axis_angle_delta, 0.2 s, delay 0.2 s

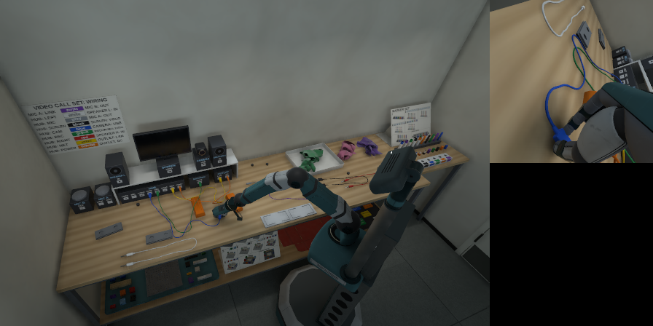R 670 262 16, 26 -22 -94, 67 74 1, 5, tips 17 32 124, 16 58 126, 7 45 63. Base. Camera -44 929 1282, 47 -59 -66, -76 -65 3

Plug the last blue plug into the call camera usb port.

position: 0.2 -0.1 -0.3; rotation: -0.45 -0.60 0.66 21.5; gripper: 0.0; thumb: 0.1 1.7 -0.6; index: 0.3 -1.7 -0.7; middle: 0.0 0.0 0.0
base: 0.0 0.0 0.0
